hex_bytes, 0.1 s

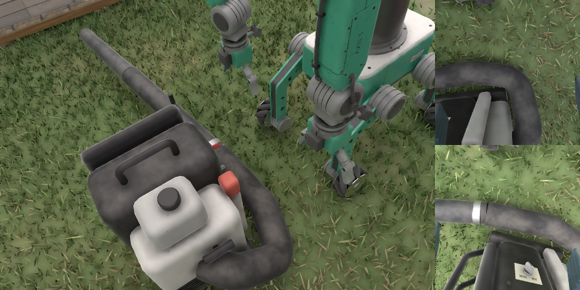R -44 728 747, 0 100 -1, 57 -1 -82, 116. L 135 707 447, 0 100 -1, 57 -1 -82, 116. Base. Camera 1114, -12 80 59, 99 15 0

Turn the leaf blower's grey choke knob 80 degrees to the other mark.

7FE8078018008008000007FD80780880080080000087E8D1882
